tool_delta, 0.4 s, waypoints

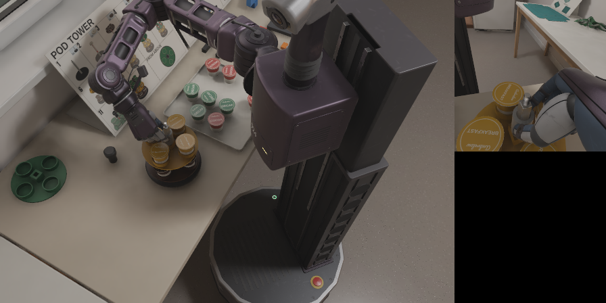R -160 848 619, 46 87 20, 38 1 -93, 12, tips 13 22 104, 12 56 105, 6 37 53, -8 34 48, -18 34 44. Base. Camera 999, 0 83 55, 100 0 0

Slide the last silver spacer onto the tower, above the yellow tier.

R500500500500500500511t500493500i500508500m500500505r500500502l500499503 B500500500
